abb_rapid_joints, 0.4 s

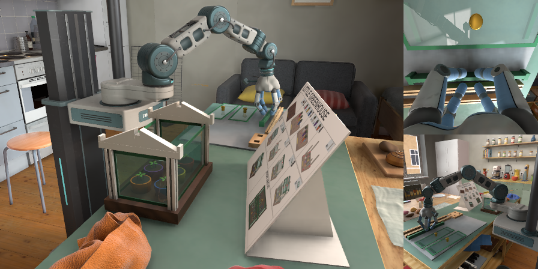R joints 0 -53 52 70 5 51 4, 553 404 842, 11 6 -99, 70 71 12, 31, tips 0 -25 157, 25 0 158, 0 25 157, -25 0 157. Torso joints 579. Base. Camera 795 -989 1234, -35 87 -35, 93 38 1
MoveAbsJ [-0.1,-53.1,52.2,69.9,4.8,51.4,4.1], vmax, fine, tool0;
g_MoveTo 30.8;
Set_thumb [0.0,-25.0,157.4];
Set_index [25.2,0.0,157.5];
Set_middle [0.0,24.8,157.2];
Set_ring [-25.1,0.0,157.4];
Set_torso [579.0];
Set_base [0.0,0.0,0.0];

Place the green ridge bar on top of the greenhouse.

MoveAbsJ [-0.1,-53.1,53.7,70.4,4.6,49.4,4.3], vmax, fine, tool0;
g_MoveTo 30.7;
Set_thumb [0.0,-24.8,157.7];
Set_index [24.7,0.0,157.2];
Set_middle [0.0,25.1,157.3];
Set_ring [-24.8,0.0,157.0];
Set_base [0.1,0.0,0.0];
